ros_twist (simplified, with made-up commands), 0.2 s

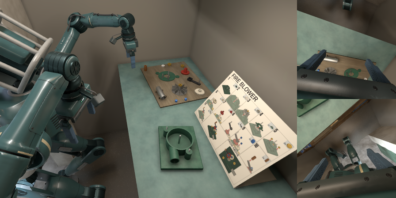R 277 -220 303, -1 0 -100, -35 -94 0, 110. L 464 269 236, 3 0 -100, -14 99 0, 110. Base. Camera 416 -610 733, 12 74 -67, 99 -16 1

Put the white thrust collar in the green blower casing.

right_twist: {linear: {x: 0.000, y: 0.000, z: 0.000}, angular: {x: 0.00, y: 0.00, z: 0.00}}
right_gripper: {position: 0.110}
left_twist: {linear: {x: 0.000, y: 0.000, z: 0.000}, angular: {x: 0.00, y: 0.00, z: 0.00}}
left_gripper: {position: 0.110}
cmd_vel: {linear: {x: 0.265, y: -0.021}, angular: {z: -0.47}}
